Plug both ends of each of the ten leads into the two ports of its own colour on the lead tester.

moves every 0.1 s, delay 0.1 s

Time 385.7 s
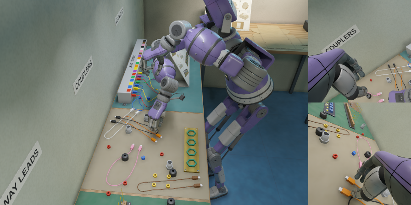C537 R503726495498600500439499421023t515528625i524566626m506566626r490540565e508664589 L496640488499600500599501488023t515472624i524435626m506434625r490460566e580618446

R500508500
R500502500500500500500
hold
hold
R499503500
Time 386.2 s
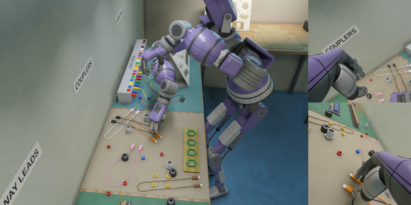C537 R503728495499600500439499421023t515528625i524566626m506566626r490540565e508665589 L496640488499600500599501488023t515472624i524435626m506434625r490460566e580618446

R499507500500501500500
R500513500500502499500
R501516500
R500516500
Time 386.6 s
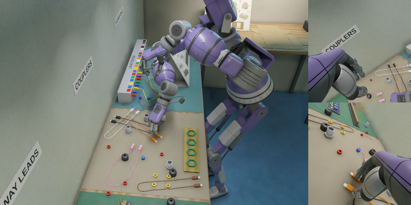C537 R503731495500600500438500422023t515528625i524566626m506566626r490540565e509668588 L496640488499600500599501488023t515472624i524435626m506434625r490460566e580618446

R500513500
R500509500
R500506500
hold
